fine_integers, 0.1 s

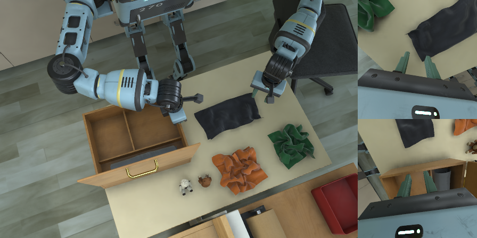R 532 -97 950, 1 14 -99, 100 -1 1, 32. L 549 233 895, 5 -7 -100, -68 -73 1, 41. Base. Camera 902 -242 2017, -31 13 -94, 35 94 1
53209,-9738,95036,-21581,-21486,-1609,3226,54853,23341,89543,28812,-11364,1140,4057,0,0,0

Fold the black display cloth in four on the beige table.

53209,-9736,95039,-21579,-21485,-1598,3226,54623,22838,88997,29539,-9471,908,4057,8,-2,0
